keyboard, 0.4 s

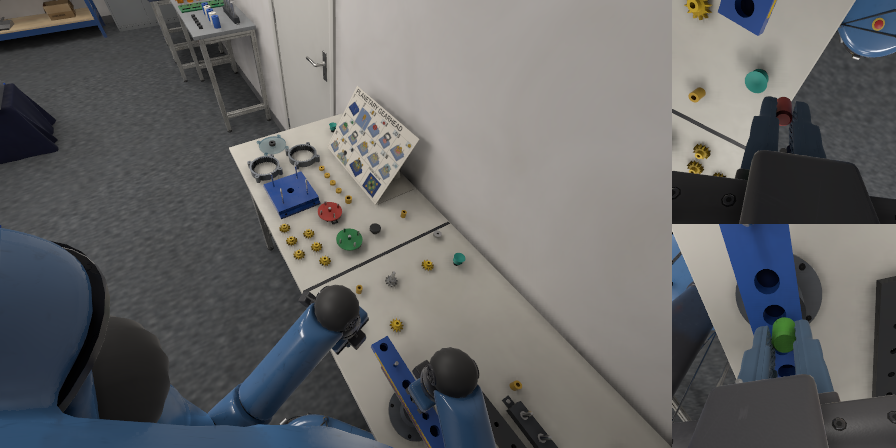R 194 764 120, 1 100 0, 88 -1 48, 19. L 29 706 229, 12 99 10, -69 16 -70, 13. Base. Camera 908, 0 78 62, 100 0 0

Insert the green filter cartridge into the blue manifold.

R> a7 f6 x11 L> x7
